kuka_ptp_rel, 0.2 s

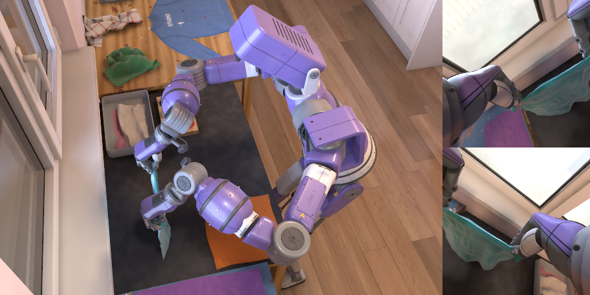R joints 103 13 -70 95 44 -99 71, 553 40 269, 1 0 -100, 100 -3 1, 0, tips 13 38 125, 21 47 125, 4 48 125, -13 47 122. L joints 101 56 -67 108 60 -79 48, 557 220 268, 0 0 -100, -100 3 0, 0, tips 14 -38 126, 21 -49 125, 4 -47 125, -13 -47 122. Torso joints 454. Base. Camera 519 885 1392, -14 -61 -78, -97 23 -1

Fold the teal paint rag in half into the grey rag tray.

R: PTP_REL {A1 0.36, A2 4.47, A3 1.10, A4 2.88, A5 1.70, A6 0.39, A7 -1.95}
L: PTP_REL {A1 1.48, A2 -4.00, A3 -0.35, A4 -0.03, A5 -1.05, A6 -3.05, A7 3.49}
SET_torso({t1 -1.6})
